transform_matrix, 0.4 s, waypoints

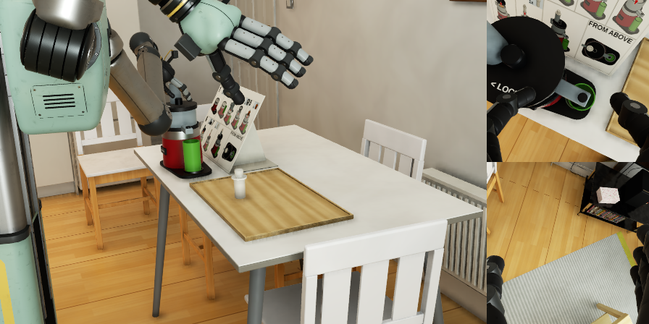R 393 -461 527, 67 1 -74, 44 -81 38, 126, tips 0 -75 145, 23 74 147, 0 74 147, -23 74 147. L 316 783 282, 46 33 -82, 57 -82 -1, 75, tips 0 53 145, 23 -103 129, 0 -40 146, -23 -100 132. Base. Camera 238 -1326 680, 13 95 -30, 99 -15 -5
right matrix: 0.600 0.440 0.668 0.393 0.581 -0.814 0.014 -0.461 0.550 0.380 -0.744 0.527; gripper: 0.126; thumb: 0.000 -0.075 0.145; index: 0.023 0.074 0.147; middle: 0.000 0.074 0.147; ring: -0.023 0.074 0.147
left matrix: 0.678 0.570 0.464 0.316 0.464 -0.821 0.332 0.783 0.571 -0.010 -0.821 0.282; gripper: 0.075; thumb: 0.000 0.053 0.145; index: 0.023 -0.103 0.129; middle: 0.000 -0.040 0.146; ring: -0.023 -0.100 0.132
base: 0.000 0.000 0.000

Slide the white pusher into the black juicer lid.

right matrix: 0.598 0.440 0.669 0.393 0.581 -0.814 0.016 -0.461 0.552 0.380 -0.743 0.527
left matrix: 0.653 0.597 0.465 0.356 0.484 -0.802 0.350 0.701 0.582 -0.004 -0.813 0.254; gripper: 0.053; thumb: 0.000 0.039 0.145; middle: 0.000 -0.031 0.146; ring: -0.023 -0.102 0.129
